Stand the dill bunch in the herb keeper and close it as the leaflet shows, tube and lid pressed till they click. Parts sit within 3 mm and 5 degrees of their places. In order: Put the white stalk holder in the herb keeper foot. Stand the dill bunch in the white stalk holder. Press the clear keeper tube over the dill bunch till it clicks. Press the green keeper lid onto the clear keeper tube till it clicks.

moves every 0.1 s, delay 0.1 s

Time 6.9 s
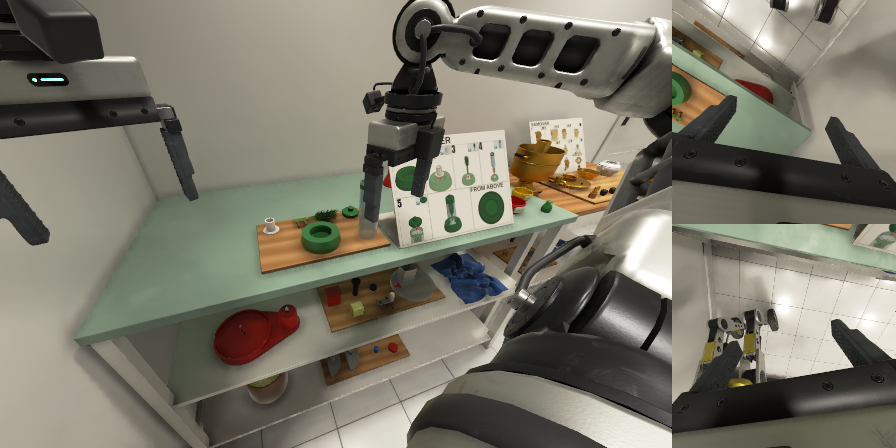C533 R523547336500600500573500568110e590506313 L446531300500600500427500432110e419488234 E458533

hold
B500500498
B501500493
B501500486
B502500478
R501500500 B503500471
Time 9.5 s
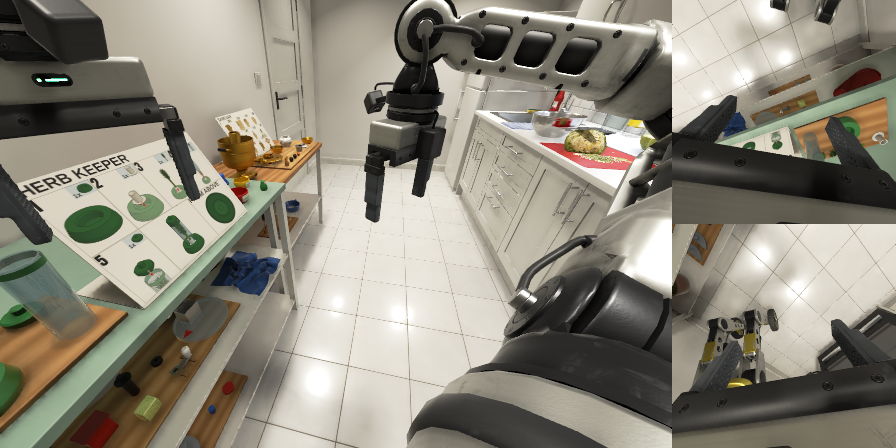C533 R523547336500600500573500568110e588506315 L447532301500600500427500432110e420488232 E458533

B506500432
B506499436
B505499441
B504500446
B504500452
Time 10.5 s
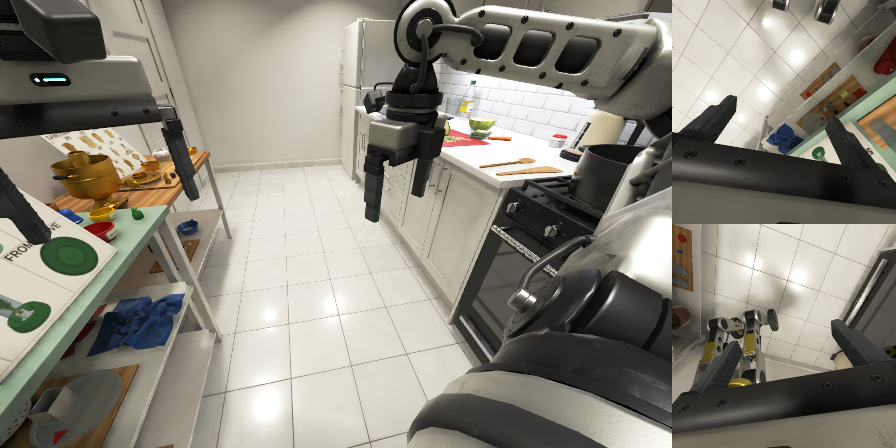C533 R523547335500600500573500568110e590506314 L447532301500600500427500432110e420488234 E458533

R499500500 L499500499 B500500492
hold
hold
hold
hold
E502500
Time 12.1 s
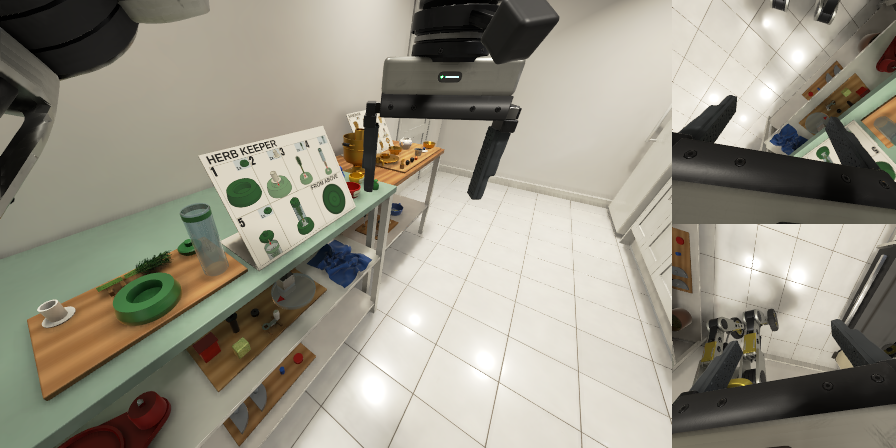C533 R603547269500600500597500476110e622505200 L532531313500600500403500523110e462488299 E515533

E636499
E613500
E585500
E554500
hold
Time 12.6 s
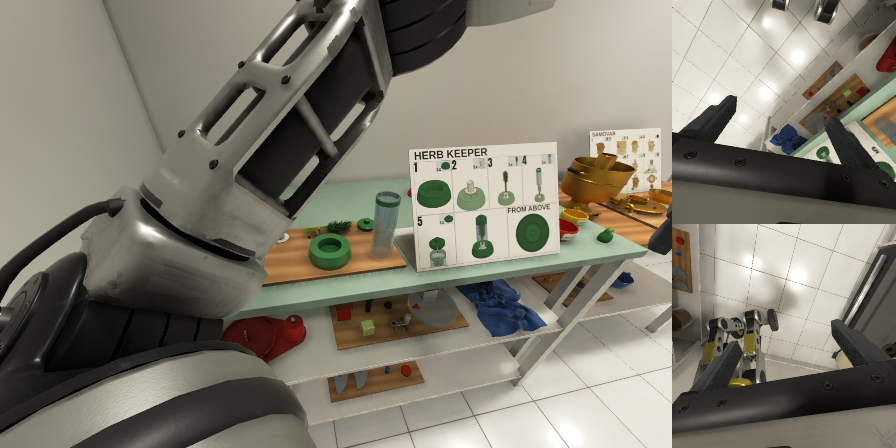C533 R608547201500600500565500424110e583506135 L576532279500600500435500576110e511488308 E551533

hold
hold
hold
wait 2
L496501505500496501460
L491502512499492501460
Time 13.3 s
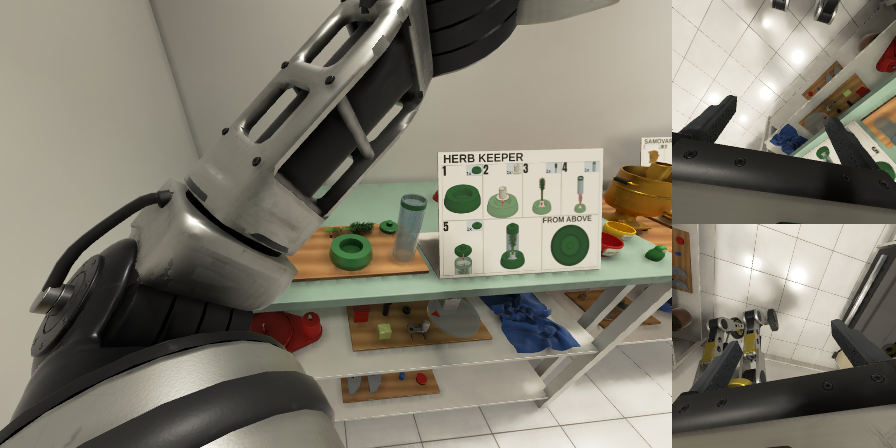C533 R605547191500600500557500418110e574506127 L580532271500600500442500582110e519488307 E556533

L484504521498486502460
L478506529497480503500
L472507536496475504500
L468508540495471504500e462502534
L466510542494469504500e456504534
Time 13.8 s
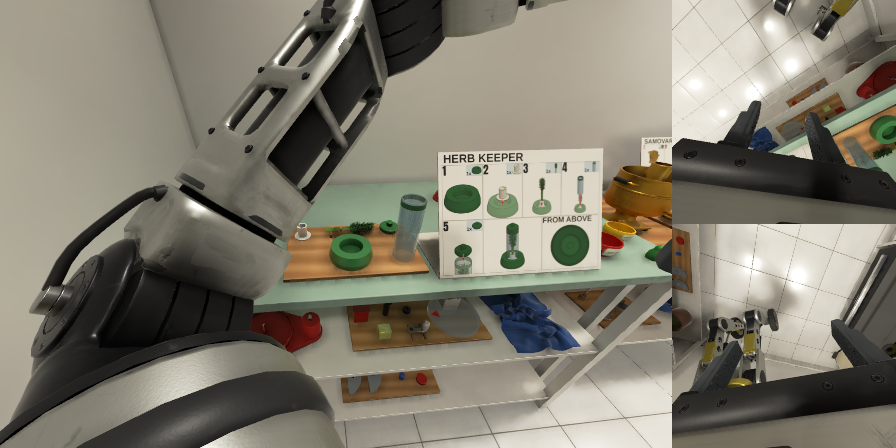C533 R605548191500600500557500418110e573506127 L570534284496600495420500560055e508489319 E556533

L465511542494468503500e454508532
L465512541494468502500e451512530
L466512541494468501500e449515526
L466513541494468501500e447518522
L466514540494467500500e446522518
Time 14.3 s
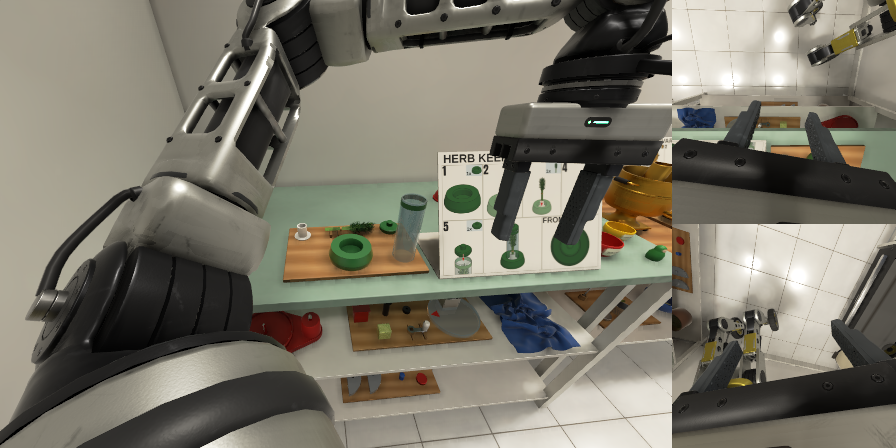C533 R605547191500600500557500418110e574506127 L551540306500598481400501504055e482494336 E556533

L465514540495467499500e445526514
L465515540495467499500e445532510
L465516539495467498500e446536505
L465517539495466497500e449544501
L465518538496466497500e452551497
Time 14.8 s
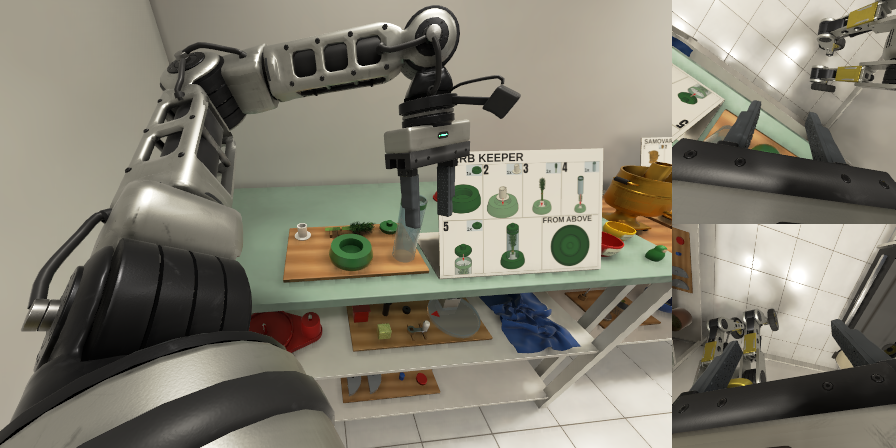C533 R605547191500600500557500418110e574506127 L531549328517595475417500444055e451510342 E556533

L465519538497465497500
L465519538498465496500
L464520538498465496500
L464521538499464496500
L464521537500464496500e477547475
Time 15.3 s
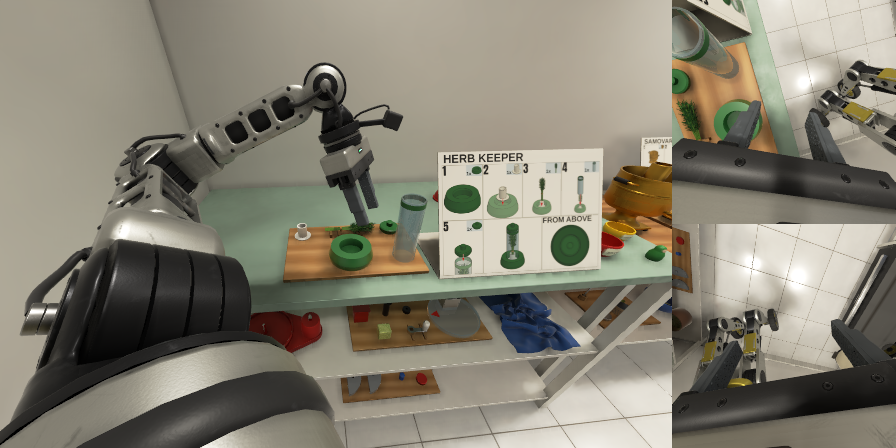C533 R605547191500600500557500418110e574506127 L511559348538592488470500405055e428539335 E556533

L464521537501464495500
L464522537501464495500
L463523536501464496500e486529473
L463523536502463497500e489526474
L463524536503463497500e490521475
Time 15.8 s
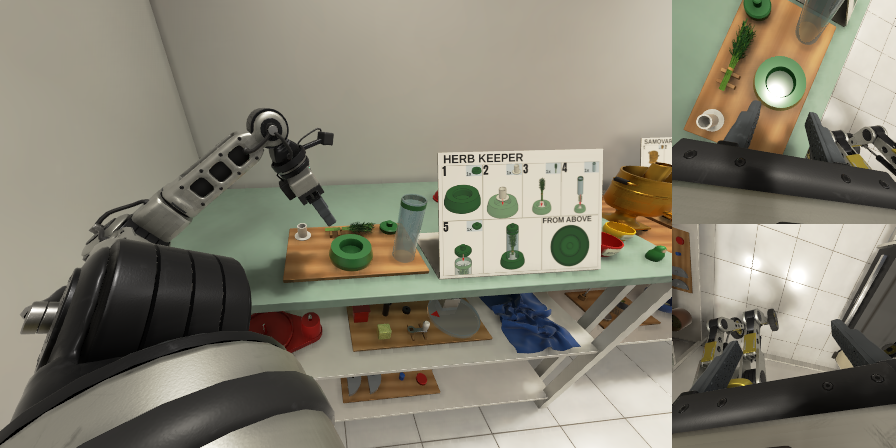C533 R605548191500600500557500418110e574506127 L491571367545588517537499407055e418561320 E556533

L463524535504464497500e493517478
L467522531504467498500e495513483
L472519526503472499500e497509488
L479513519503479500500e499505493
L487507512502487500500
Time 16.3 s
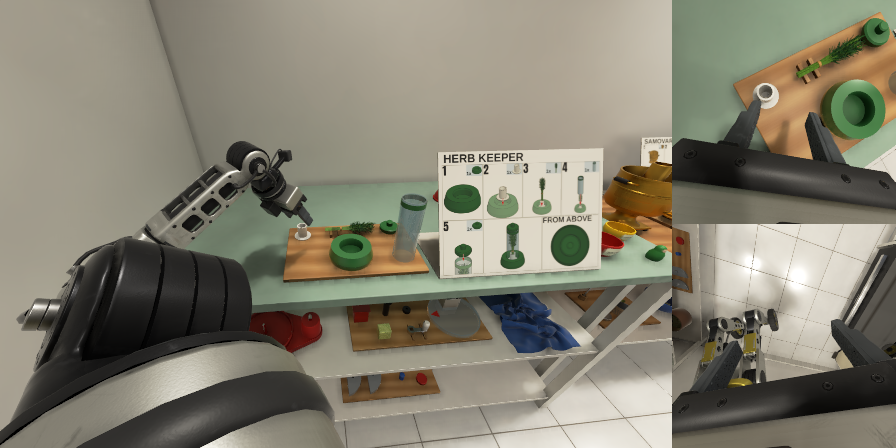C533 R605547191500600500557500418110e574505127 L474583383531584544583499444055e415569309 E556533

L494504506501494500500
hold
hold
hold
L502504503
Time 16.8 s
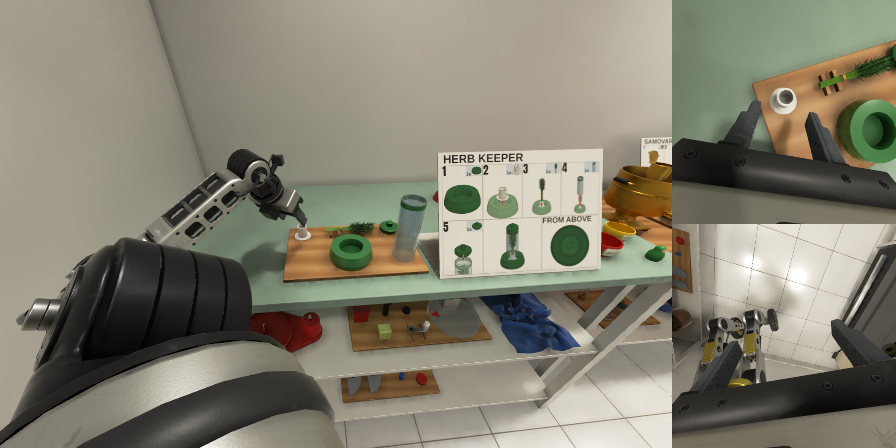C533 R605548191500600500557500418110e574506127 L469586387523583551591500459055e415570308 E556533

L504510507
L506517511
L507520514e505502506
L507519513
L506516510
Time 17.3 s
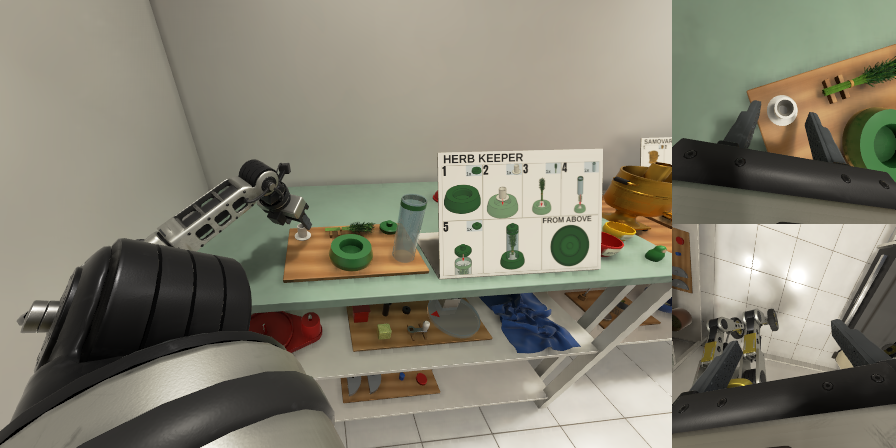C533 R605548191500600500557500418110e574506127 L472594392523583550591500458055e416570311 E556533

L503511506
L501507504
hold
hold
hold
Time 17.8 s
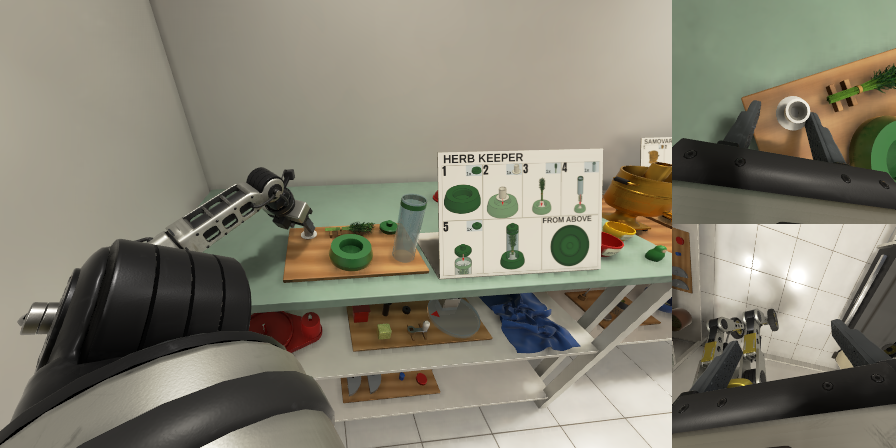C533 R605548191500600500557500418110e574506127 L473598395523583551591500458055e417570312 E556533

L503500499
L506500499500501500500
L508500501500502500500
L509500502500502500500
L508500503
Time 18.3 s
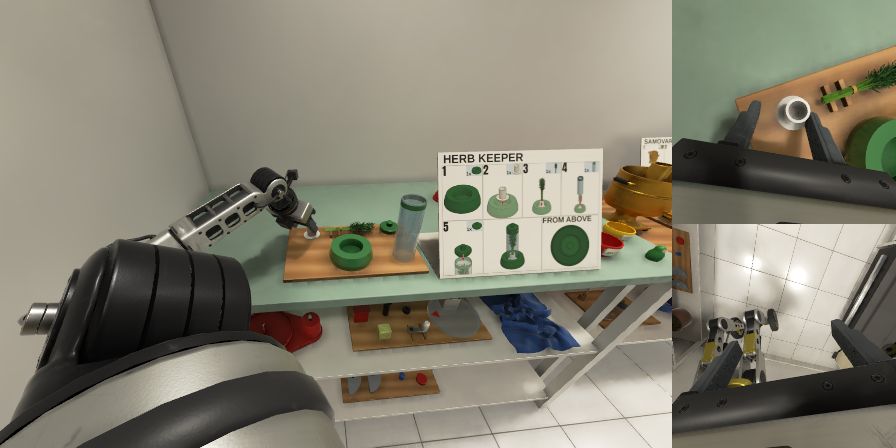C533 R605548191500600500557500418110e574506127 L476598395524583550590500457055e417569313 E556533

L505500503500501500500e503502503
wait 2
L500500500
hold
L501500500
L503500500500501500500
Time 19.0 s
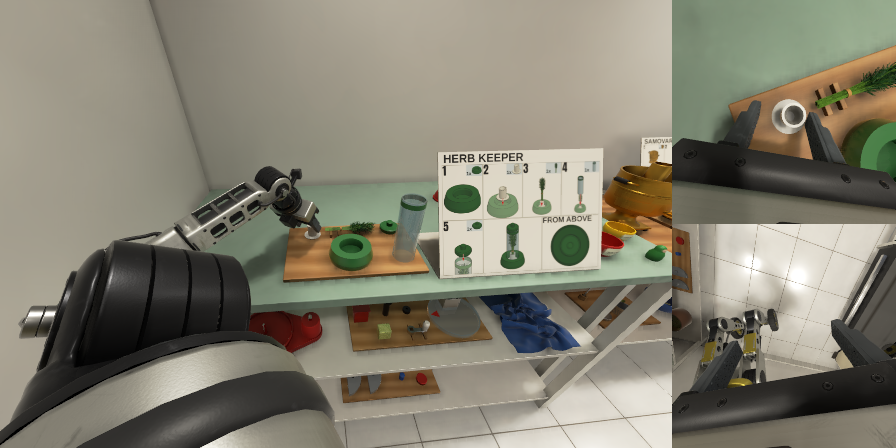C533 R605547191500600500557500418110e574505127 L477598396524583550590500456055e418569315 E556533

L506500500501502500500
L507500500
L506500500500501500500
hold
L501500500
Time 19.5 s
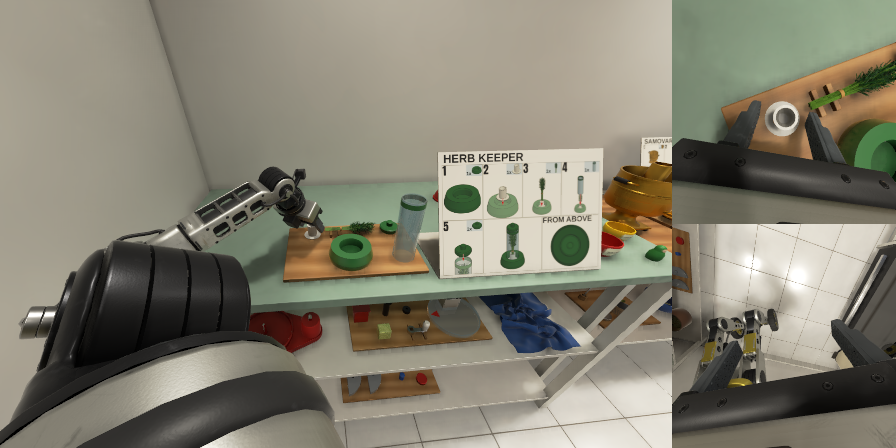C533 R605547191500600500557500418110e574506127 L480598396525583550589501454055e419568316 E556533

hold
hold
L500500500500501500460
L500500500500501500460
L500500500500500500462
hold
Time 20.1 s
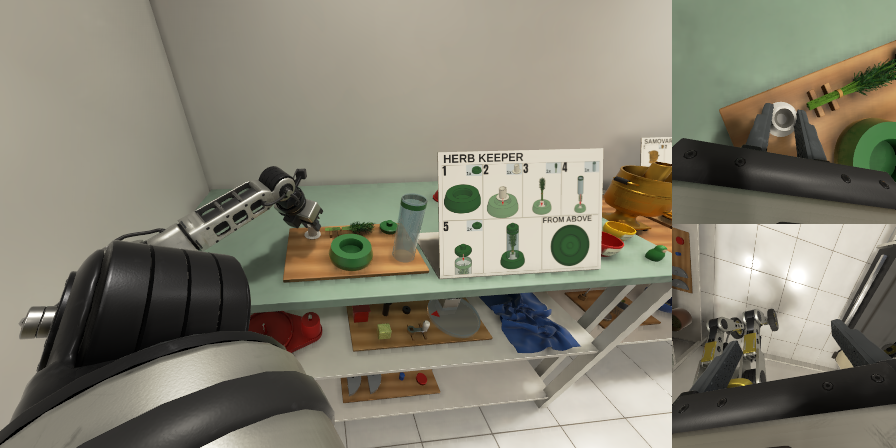C533 R605547191500600500557500418110e574506127 L480598396526583549588500453027e419568317 E556533

L500498500
L501495500
L503489497500502500500
L507482493500506500500
L514478487500511500500e500496503
L521477481500515500500e499490505
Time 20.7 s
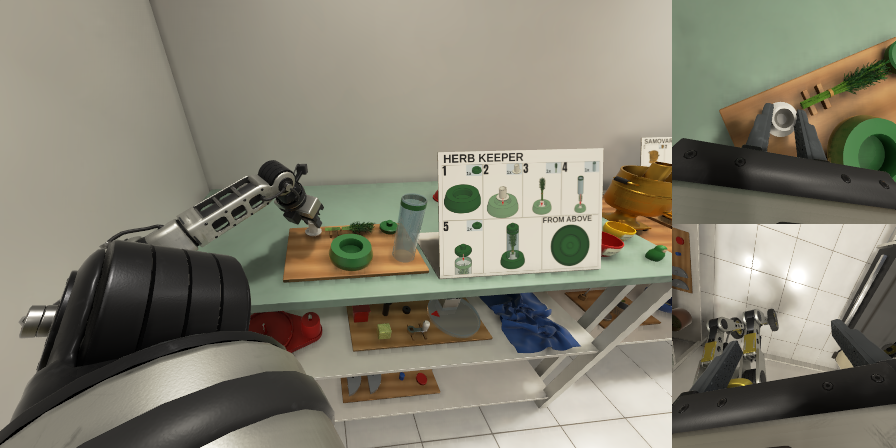C533 R605547191500600500557500418110e574506127 L481595395527583549587500451026e418566317 E556533

L528480476500518500500e498485507
L532485472500520500500e500487508
L534491471500520499500e503491508
L533497472499519499500e502486509
L529502475499515500500e500481509
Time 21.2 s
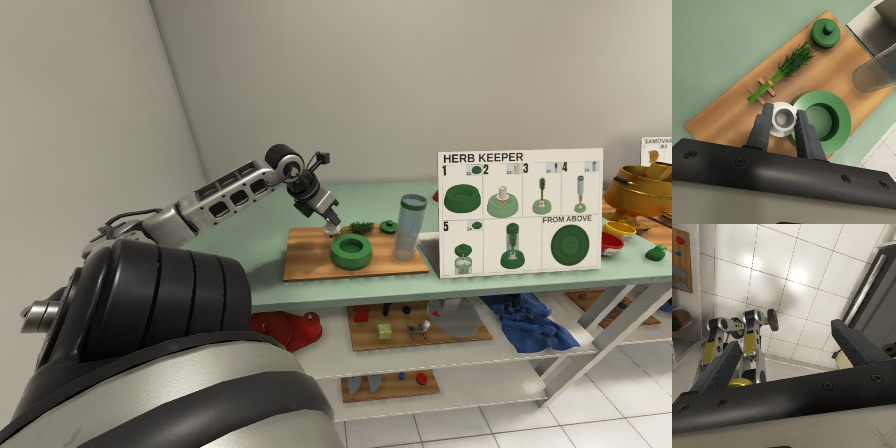C533 R605547191500600500557500418110e574505127 L497584382542583537565501424026e418560321 E556533

L523506480500511500500e499482507
L515506487500508499500e500486505
L507504494e499491502
L503503498
hold
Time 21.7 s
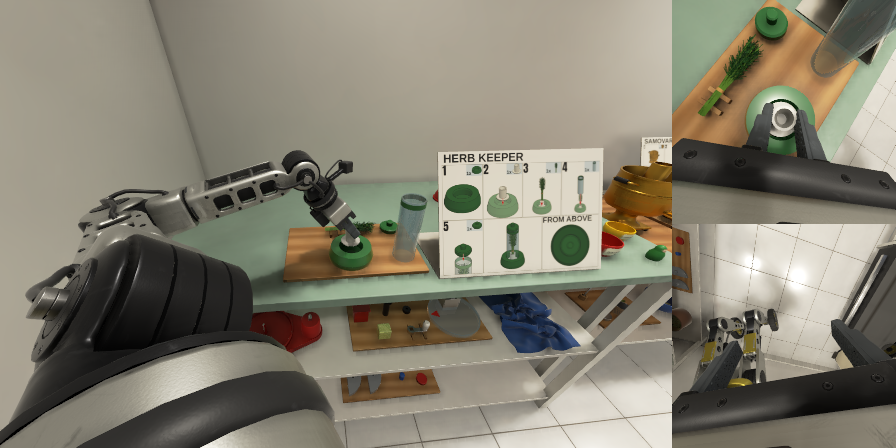C533 R605547191500600500557500418110e574505127 L508586373549583528549500413026e418552324 E556533

hold
hold
L500502499
L500506499e499495500
L500511499e499491501
L500514500e497491500
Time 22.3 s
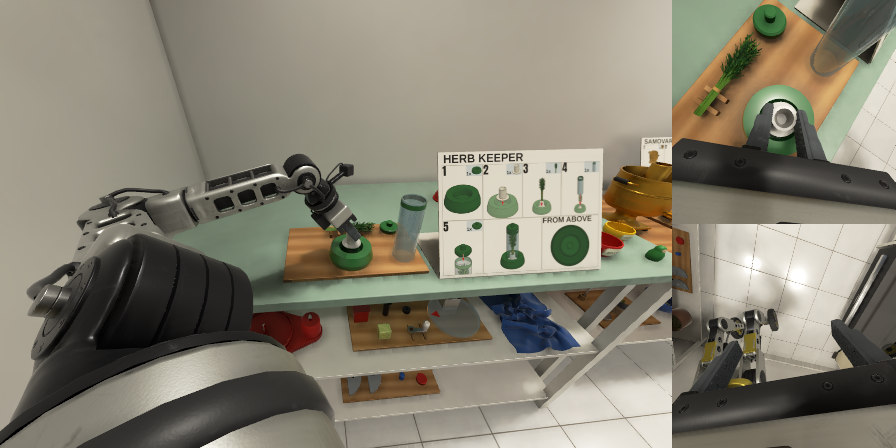C533 R605548191500600500557500418110e574506127 L509588372549583528549500413026e418551324 E556533

L500514500e499492501
L500511500
L500507500
L500504500
hold
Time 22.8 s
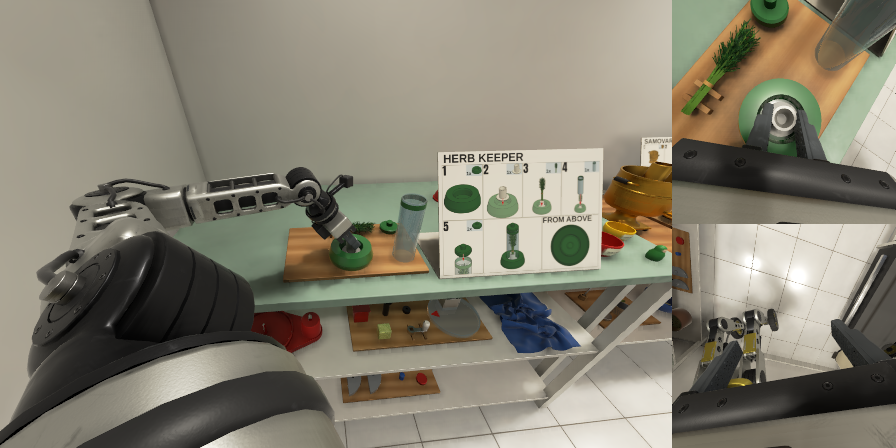C533 R605547191500600500557500418110e574506127 L509594372549583528549500413026e417548325 E556533

hold
L500500500500500501511
hold
hold
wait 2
L500496500500500499500
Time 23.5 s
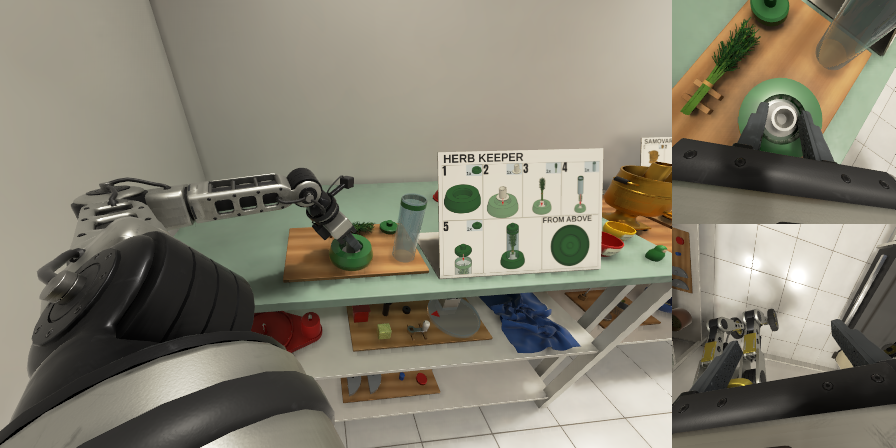C533 R605547191500600500557500418110e574506127 L509595372548583528549500413037e417547325 E556533

L500491500
L500486503499502503500
L500483507497503507500
L499484514494505513500
L498487520491508519500
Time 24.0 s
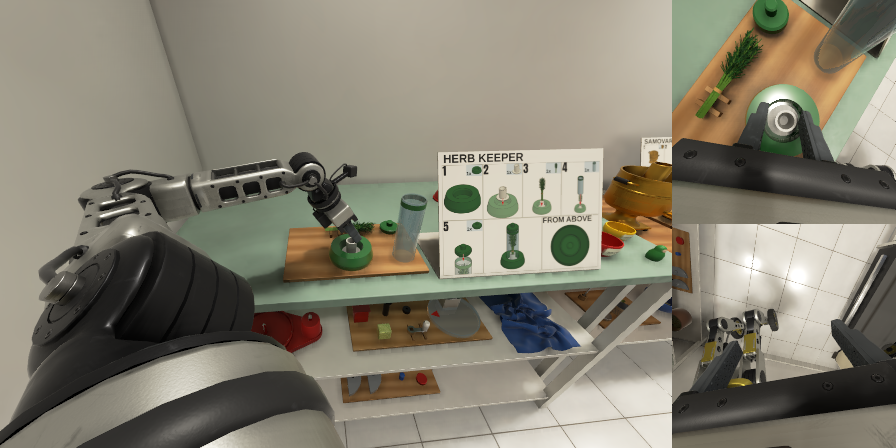C533 R605547191500600500557500418110e574505127 L508588374544587523546501411037e419545327 E556533

L497493526489511526500
L497499529489512531500
L496503530491513533500
L496504529492513534500
L496506525494511531500
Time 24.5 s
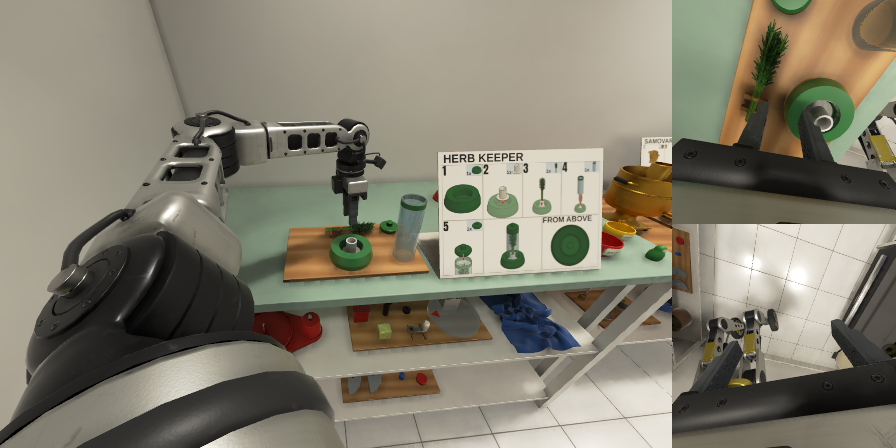C533 R605547191500600500557500418110e573506127 L507586388501600501528501404037e447527345 E556533

L498507520496510526500
L497506515498507519500
L498505510500505513500
hold
L499501502501501502500
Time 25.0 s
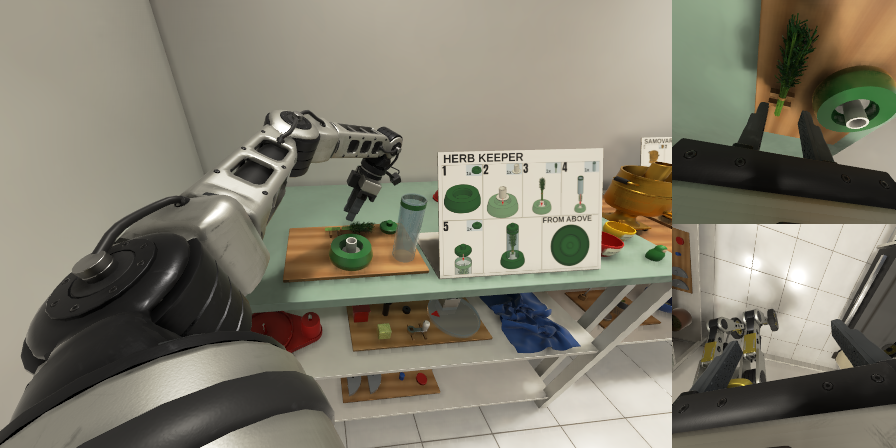C533 R605547191500600500557500418110e573506127 L505589397460591495512500401037e479526348 E556533

hold
hold
hold
hold
L497505500500500500490
L494511500
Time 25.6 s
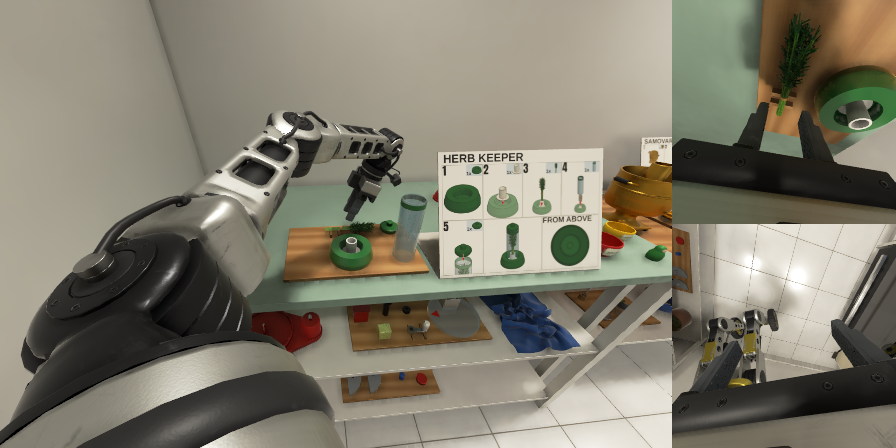C533 R605547191500600500557500418110e574506127 L505589398458591497511501401037e480526348 E556533

L490518500
L489522500
L490520499
L492516499
L495511500
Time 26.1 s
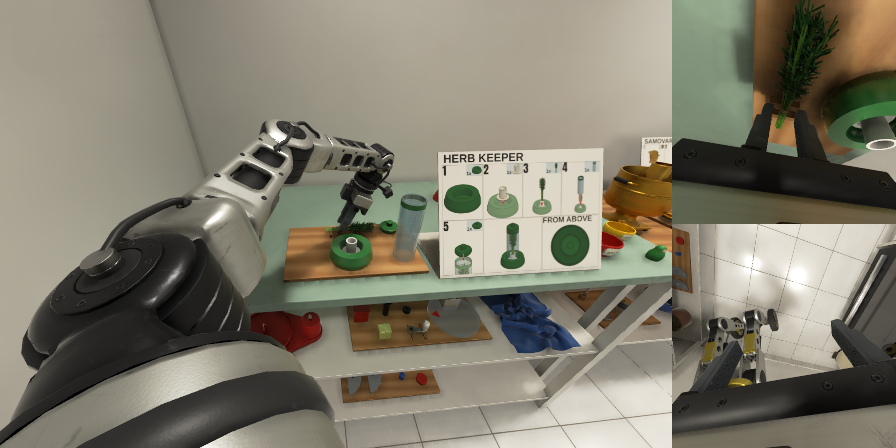C533 R605547191500600500557500418110e574506127 L500599397458591496511501401027e476530348 E556533

L497507500
L499503500
hold
hold
L500501500500500500497
hold
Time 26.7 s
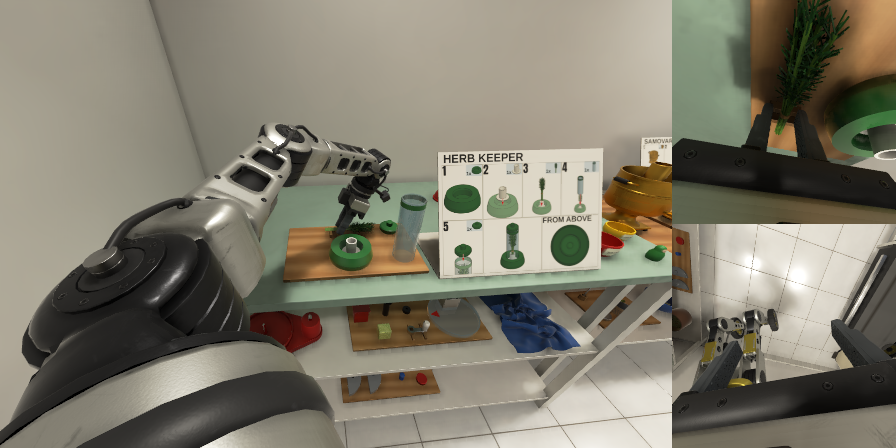C533 R605547191500600500557500418110e574506127 L499602397458591496511501401027e475531349 E556533

L499501500500500500497
hold
L499501500500499500497
hold
L499501501500500500497
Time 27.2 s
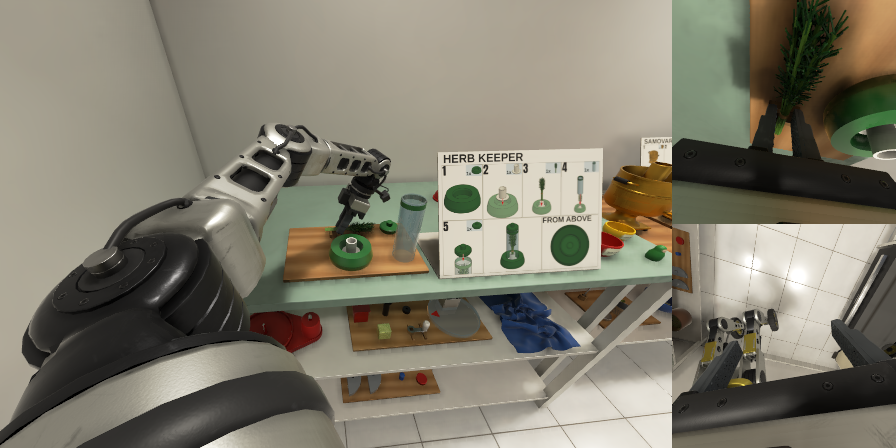C533 R605547191500600500557500418110e574506127 L499602397458591496512501401019e475531349 E556533

hold
L499501501500500501497
hold
L499501501500500500497
hold
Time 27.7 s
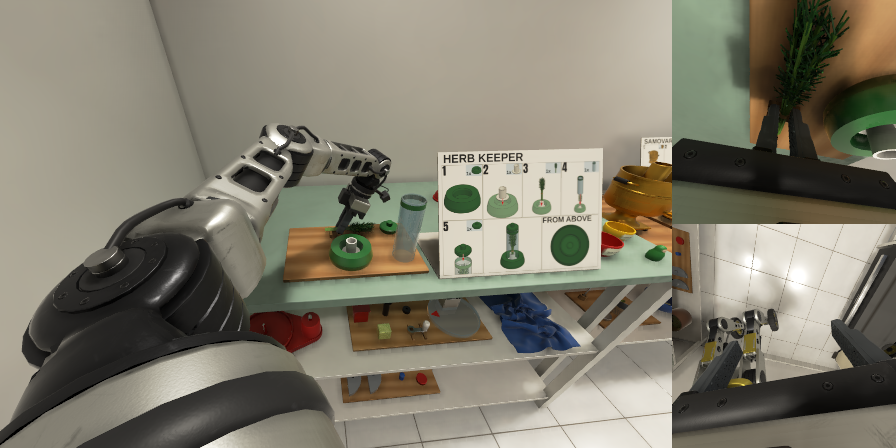C533 R605547191500600500557500418110e573506127 L499602397458590495512501401011e476531349 E556533

L500501501501501500497
hold
L500499500
L500494500500500499500
L501487499501500495500
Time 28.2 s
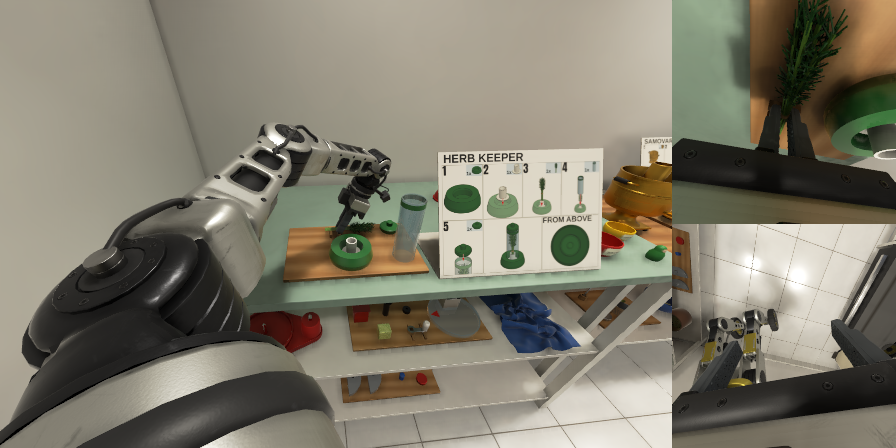C533 R605547191500600500557500418110e574505127 L499601397458591496511501401010e475531348 E556533

L501481497501500490500
L502476494501500483500
L503472490502499475500
L504472487503499469500
L505475485503499466500
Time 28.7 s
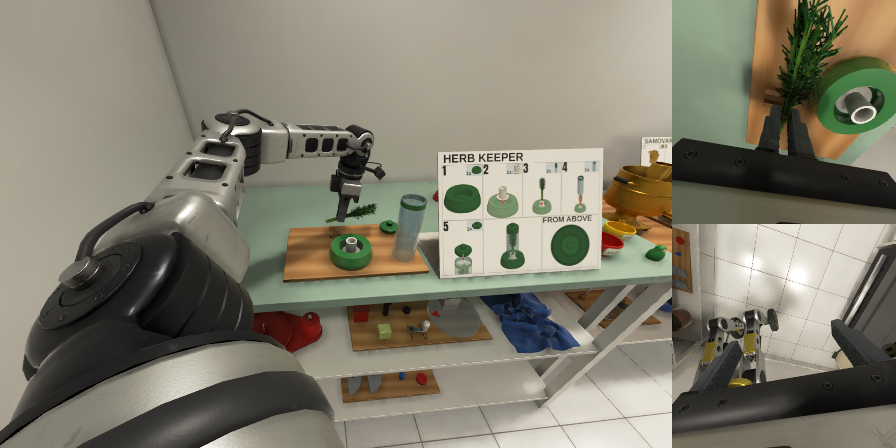C533 R605547191500600500557500418110e573505127 L500589394488599500512501401010e457527347 E556533

L506479483503499465500
L507482481503499465500
L507486479503499464500
L508489478503499464500e457537464
L508493477504499465500
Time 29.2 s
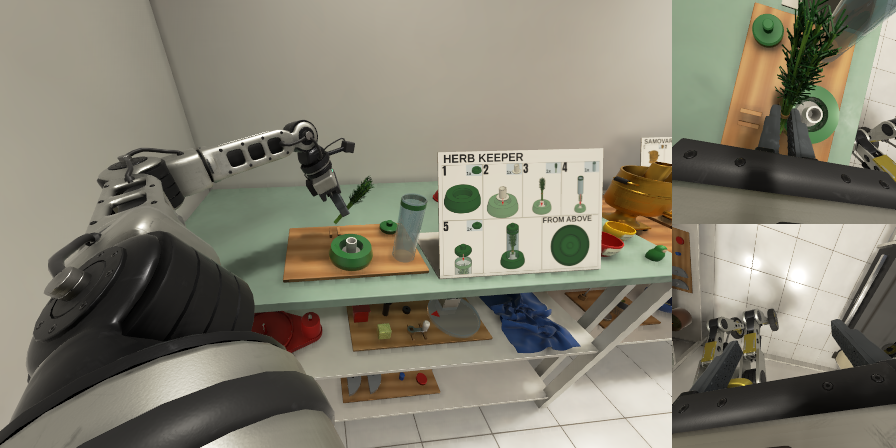C533 R605547191500600500557500418110e574505127 L504579384552585508515501401010e425539333 E556533

L508498477504500467500
L506502479503500471500e481537463
L505504483502499477500e490534470
L504505488502499485500
L502505494501500492500
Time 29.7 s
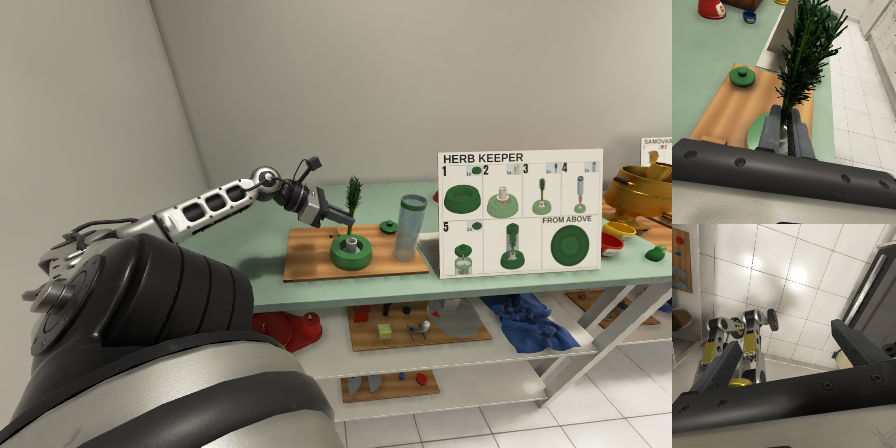C533 R605547191500600500557500418110e574505127 L508579373587547515517500401010e412559313 E556533

L501503498
hold
hold
L500503500500500500500
L500505500
L499509500
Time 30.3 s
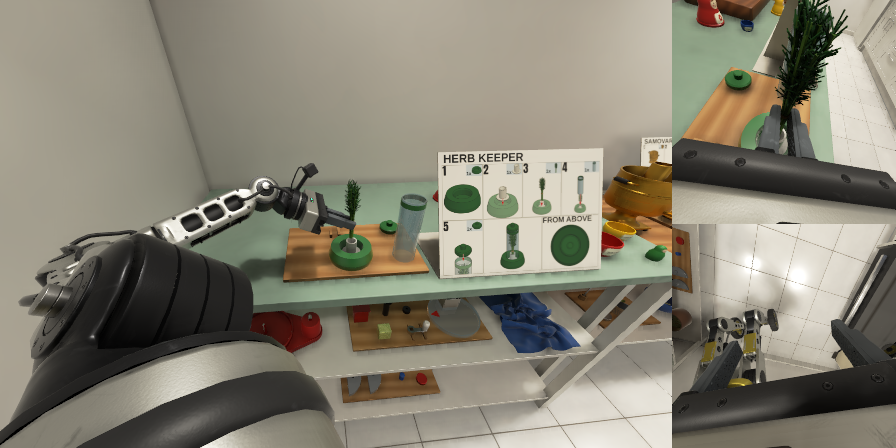C533 R605547191500600500557500418110e574505127 L508580372589542515516500401010e411563310 E556533

L499512500
L500513500
L500514500
L500513500
L500511500
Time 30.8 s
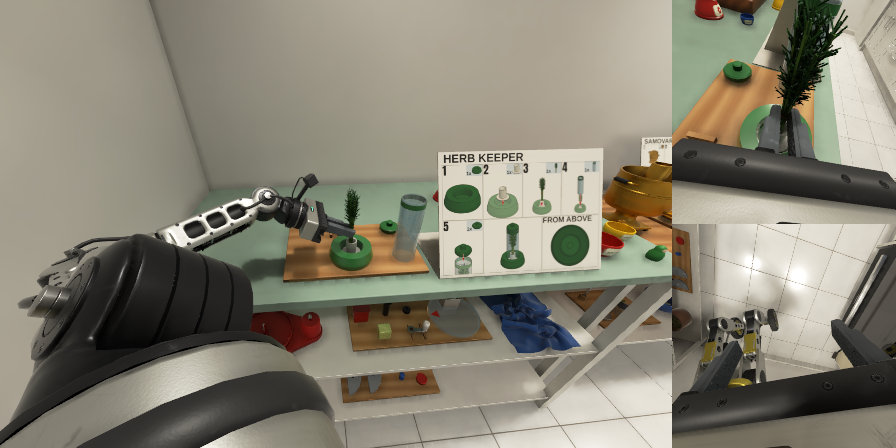C533 R605547191500600500557500418110e574506127 L508586372589542515516500401010e412565309 E556533

L500507500
L500504500
L500502500
hold
hold
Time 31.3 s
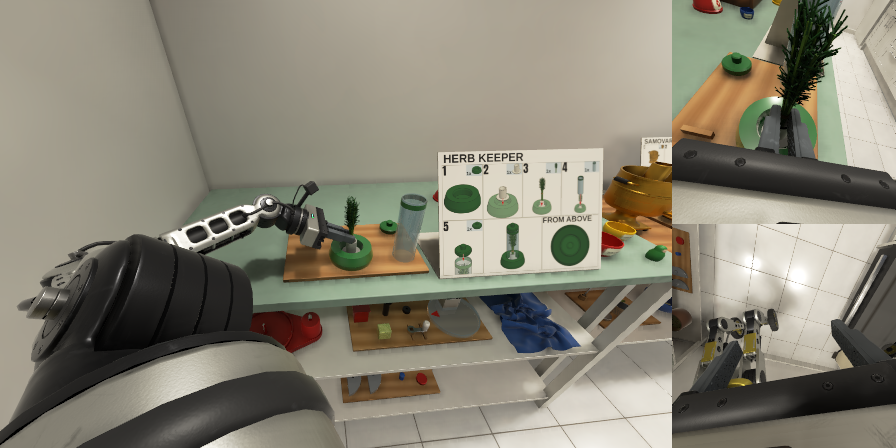C533 R605547191500600500557500418110e574506127 L508590372589542515516500401010e412566309 E556533

L500500500500500500540
L500500500500500500540
L500500500500500500540
L500501500500500500540
L500500500500500500538e501504498
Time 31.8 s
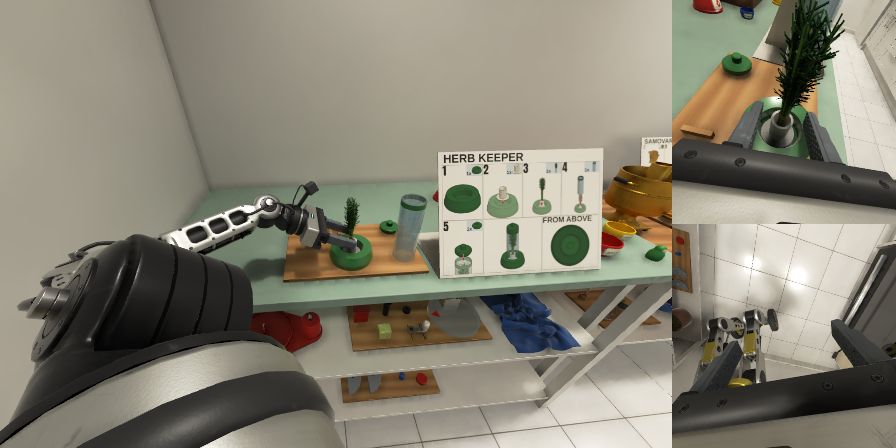C533 R605547191500600500557500418110e574506127 L508590372589542515516500401050e412566309 E556533

hold
L499500500
L496500499
L491498499
L486494498
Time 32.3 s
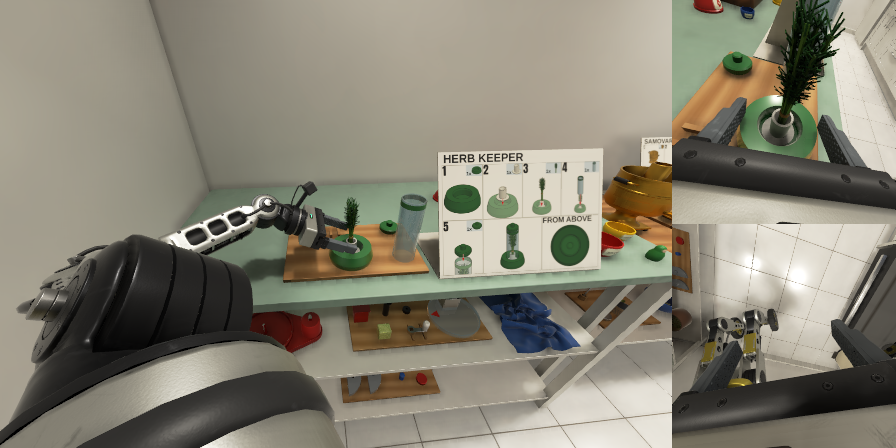C533 R605548191500600500557500418110e574506127 L507590372589542515516500401088e412567308 E556533

L483490497500500501500
L483481497500500503500
L486471498499500505500
L496462500499500507500e496480510
L505456501498500509500e501475520
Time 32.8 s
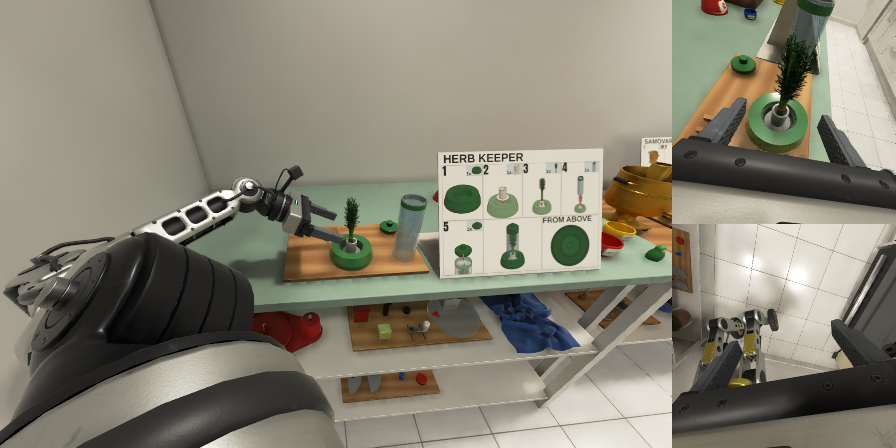C533 R605547191500600500557500418110e574506127 L499579370587547515517500401088e408563304 E556533

L515455501498500511500e508471530
L524458501498500513500e515468537
L534466502498500513500e524468542
L541476502498500513500e533468544
L546487502498499513500
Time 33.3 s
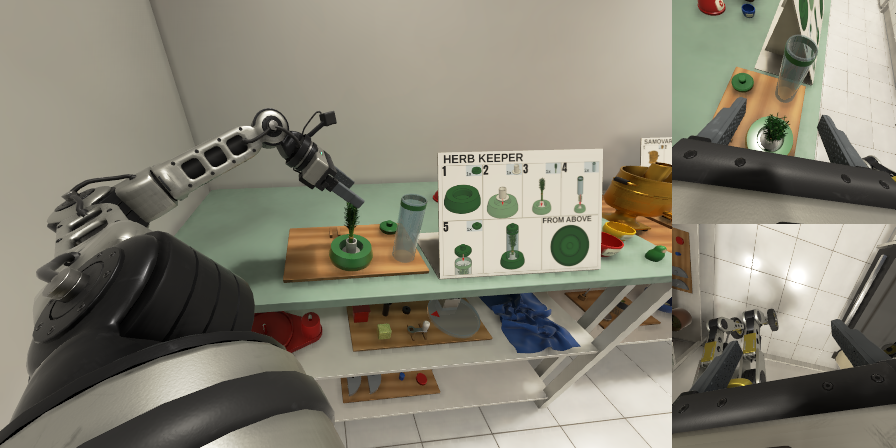C533 R605548191500600500557500418110e574506127 L509559371576564513517500401088e414547321 E556533

L548497502498499512500
L545503501499500509500
L538506501499500507500
L527506501500500505500
L517505500500500503500
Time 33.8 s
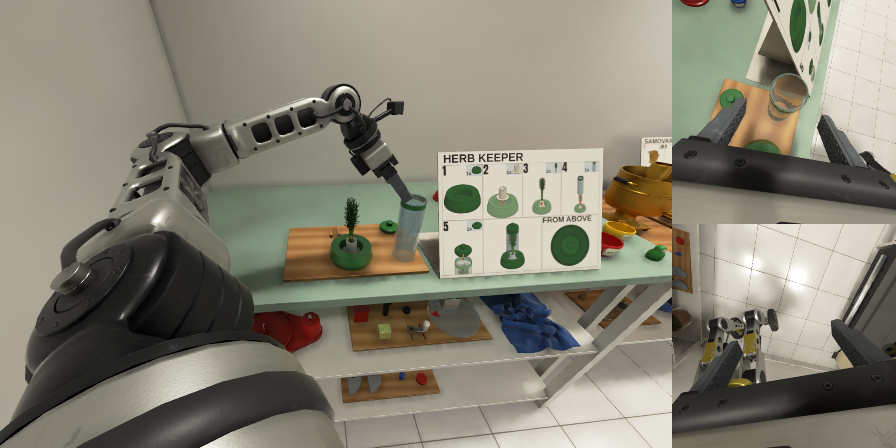C533 R605547191500600500557500418110e573506127 L534557373560579510517500401088e435532340 E556533

L508502500
hold
hold
L503505500
L507511500
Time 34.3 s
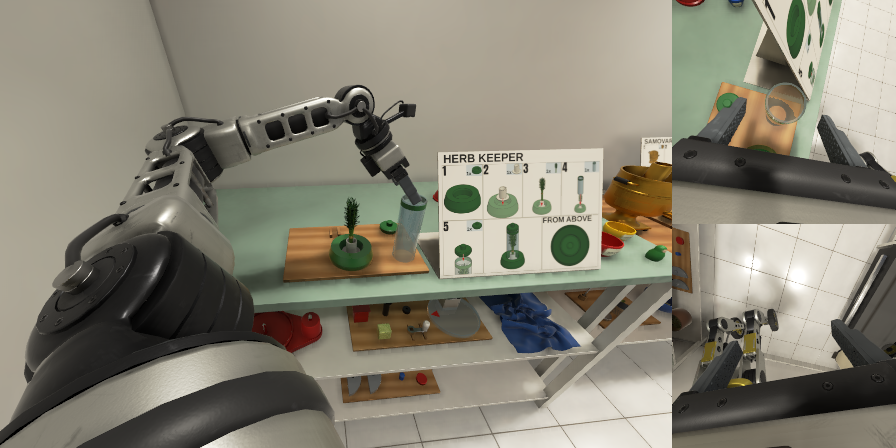C533 R605547191500600500557500418110e574506127 L538558373559580510517500402088e440530342 E556533

L511516500
L512519501
L512518502
L510514502
L507509501
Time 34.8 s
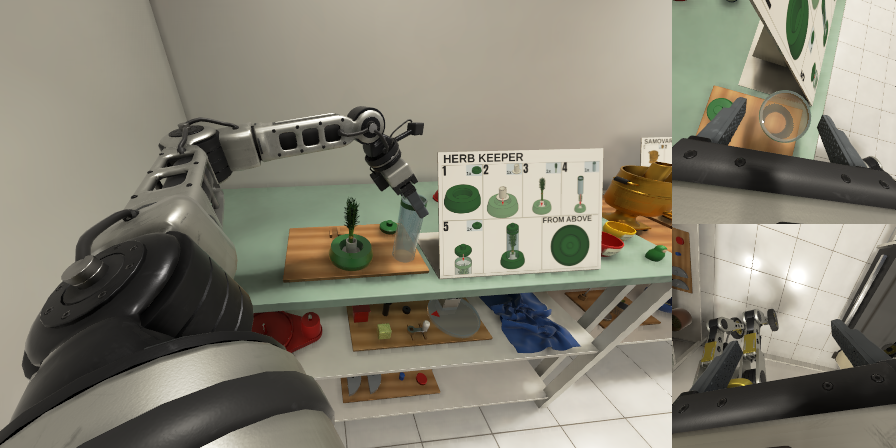C533 R605547191500600500557500418110e574506127 L544567373559580510517500401088e443530343 E556533

L504505500
hold
L500501500
hold
hold
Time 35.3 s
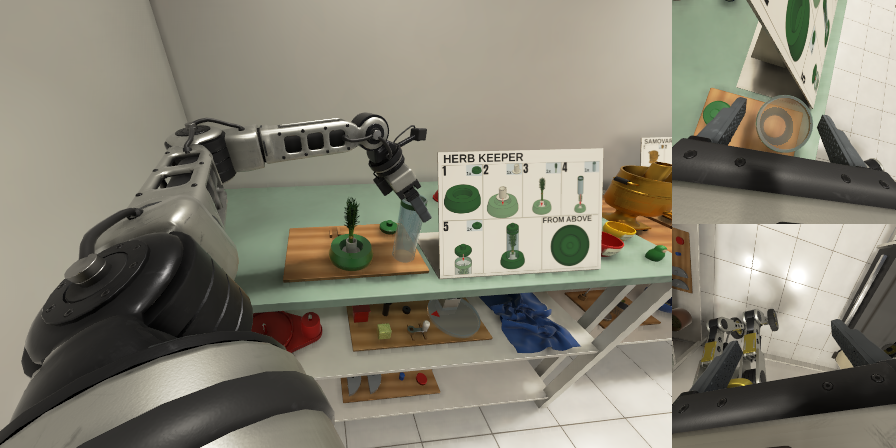C533 R605547191500600500557500418110e574506127 L545569373559580510517500401088e445530344 E556533

L500500500500500500460
L500500500500500500460
L500500500500500500460
L500500500500500500490
L500499500500500500490
L500495500500500500490
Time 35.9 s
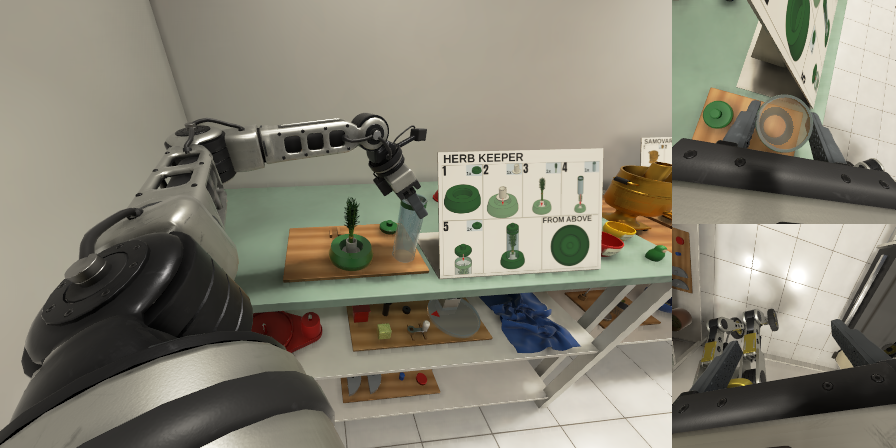C533 R605547191500600500557500418110e574506127 L545569373559580510517500401056e445530344 E556533

L499490500
L498480500500499500500
L497470500500497500500
L495461500500496500500
L492455500500495500500e501488499
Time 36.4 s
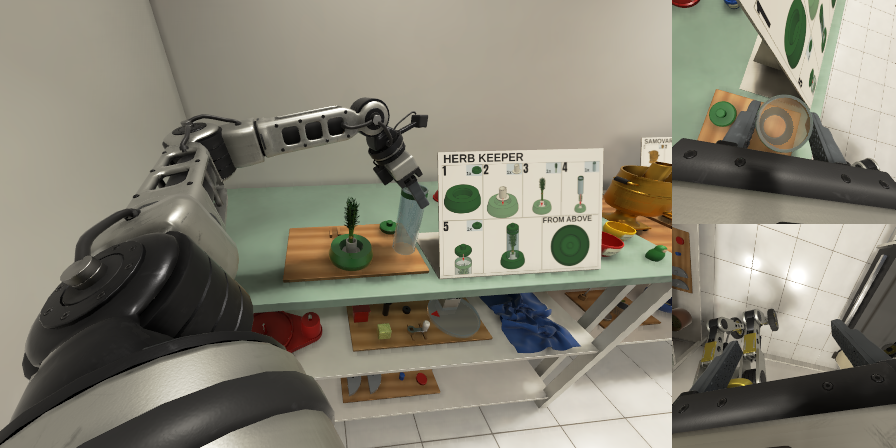C533 R605547191500600500557500418110e574506127 L544561373558580511519500402056e445529344 E556533

L489452500500494500500e499487498
L486451500500493500500
L481454500500492500500
L477457501500491500500
L470462501500489500500
